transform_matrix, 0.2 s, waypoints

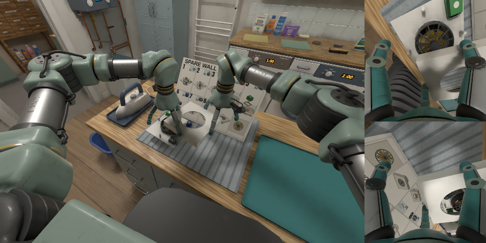R 574 62 128, 0 -1 -100, -43 90 -1, 142, tips 0 -82 147, 71 41 147, -71 41 146. L 485 250 129, -1 -1 -100, 100 -8 0, 142, tips 0 82 146, 71 -41 147, -71 -41 147. Base. Head 22 45. Camera 103 34 568, 65 26 -71, 38 -93 0
right matrix: -0.904 -0.427 0.003 0.574 -0.427 0.904 -0.010 0.062 0.002 -0.010 -1.000 0.128; gripper: 0.142; thumb: 0.000 -0.082 0.147; index: 0.071 0.041 0.147; middle: -0.071 0.041 0.146
left matrix: 0.080 0.997 -0.005 0.485 0.997 -0.080 -0.006 0.250 -0.007 -0.005 -1.000 0.129; gripper: 0.142; thumb: 0.000 0.082 0.146; index: 0.071 -0.041 0.147; middle: -0.071 -0.041 0.147
base: 0.000 0.000 0.000
head: 0.385 0.787

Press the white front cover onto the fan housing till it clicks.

right matrix: -0.904 -0.428 0.000 0.572 -0.428 0.904 -0.007 0.065 0.003 -0.006 -1.000 0.129; index: 0.066 0.047 0.147; middle: -0.066 0.045 0.147
left matrix: 0.081 0.997 -0.002 0.486 0.997 -0.081 -0.008 0.248 -0.008 -0.001 -1.000 0.130; thumb: 0.000 0.082 0.147; middle: -0.074 -0.035 0.147
base: 0.001 0.004 0.010
